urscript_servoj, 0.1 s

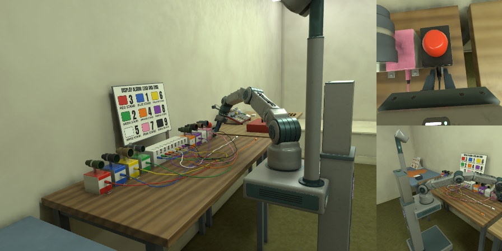R joints 50 65 17 42 2 58 -48, 655 -487 54, 40 2 -92, 4 -100 0, 20. Torso joints 485. Base. Camera -230 1176 440, 55 -81 -18, -83 -55 -5
servoj([0.8722, 1.1330, 0.2971, 0.7257, 0.0409, 1.0154, -0.8406])
rq_move(208)
set_torso([0.485])
set_base([0.000, 0.000, 0.0000])

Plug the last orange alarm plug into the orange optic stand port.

servoj([0.8837, 1.0981, 0.2995, 0.7544, 0.0438, 1.0231, -0.8423])
